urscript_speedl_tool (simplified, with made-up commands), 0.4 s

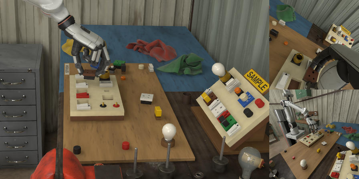R -133 642 1576, 1 100 -1, 100 -1 -3, 41, tips 21 36 176, 33 98 178, 8 98 177, -15 60 79, -31 60 72. Base. Camera 755, 2 41 91, 100 -6 0

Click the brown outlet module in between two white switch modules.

speedl(in_tool([0.058, -0.082, 0.053, 0.01, 0.00, -0.36]), a=5)
rq_move(206)
set_thumb([0.000, 0.000, 0.000])
set_index([0.000, 0.000, 0.000])
set_middle([0.000, 0.000, 0.000])
set_ring([0.000, 0.000, 0.000])
set_little([0.000, 0.000, 0.000])
set_base([0.000, 0.000, 0.000])
